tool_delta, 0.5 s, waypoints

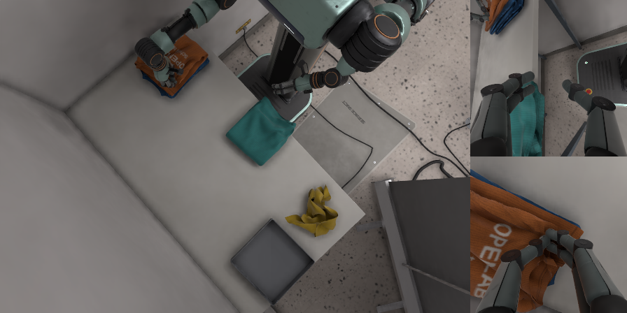R -242 1256 432, 13 99 -5, -22 -3 -98, 0, tips 0 -6 146, 12 3 147, -12 3 146. L 183 1277 413, -73 68 7, 62 62 49, 43, tips 0 31 146, 12 -30 147, -12 -30 146. Base. Camera 1322, 0 99 10, 100 0 0

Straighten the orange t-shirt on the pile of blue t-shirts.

R501500496t500529481i500477487m500479488 L500500500500500500501t500500500i500500500m500499501 B500500500
